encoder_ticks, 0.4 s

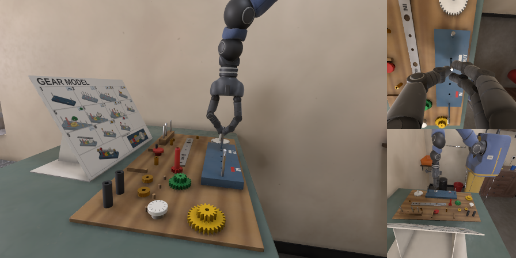R joints -6 131 -29 121 -42 17 -53, 454 -690 121, -2 -4 -100, -99 10 2, 0, tips 0 -11 176, 15 10 178, -15 4 176. Torso joints 603. Base. Camera 543 -32 272, 3 -97 -24, -100 -4 6
1975,3540,1719,3430,1575,2242,1442,0,0,-11,176,15,10,178,-15,4,176,603,0,0,2048

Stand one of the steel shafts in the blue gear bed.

1956,3535,1730,3429,1570,2230,1447,0,0,-5,173,15,3,175,-15,4,176,603,0,0,2048
